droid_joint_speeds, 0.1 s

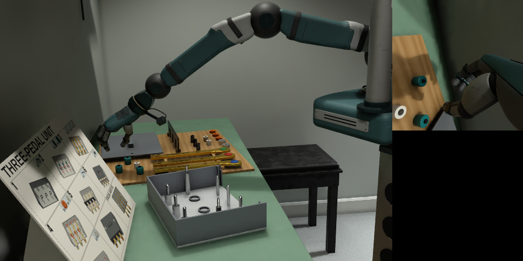R joints -56 66 59 7 -41, 512 645 869, 49 2 -87, 4 100 5, 34, tips 15 22 124, 24 71 125, 6 71 125. Torso joints 640. Base. Camera -758 1020 1261, 86 -44 -27, -47 -88 -4

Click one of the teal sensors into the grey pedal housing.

[0.01, 0.07, -0.28, 0.52, 0.63, 0.64, 0.000, 0.000, 0.000, 0.000, 0.000, 0.000, 0.000, 0.000, 0.000, 0.000, 0.000, 0.000, 0.00]
